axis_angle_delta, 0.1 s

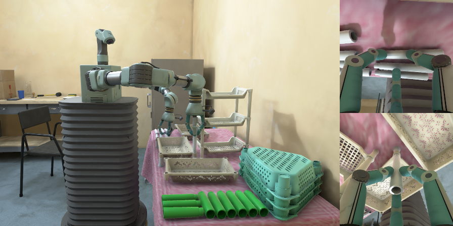R 541 -329 163, 1 -1 -100, -94 -34 -1, 11, tips 0 -14 144, 12 7 145, -11 7 145. L 399 160 31, -13 -3 -99, 64 -77 -6, 40, tips 0 28 146, 24 -14 146, -24 -14 146. Base. Camera 410 -1449 459, 1 98 -17, 100 -1 1

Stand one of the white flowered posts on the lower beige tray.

right position: -0.1 -0.1 -0.6; rotation: 0.16 0.98 -0.07 0.3; gripper: 3.7; thumb: 0.0 3.2 -2.3; index: -3.8 -2.4 -3.9; middle: 3.7 -2.3 -3.8
left position: 0.6 0.0 0.4; rotation: 0.50 -0.86 0.00 0.4; gripper: 4.2; thumb: 0.0 0.3 0.2; index: 0.0 0.0 0.0; middle: 0.0 0.0 0.0
base: 0.0 0.0 0.0
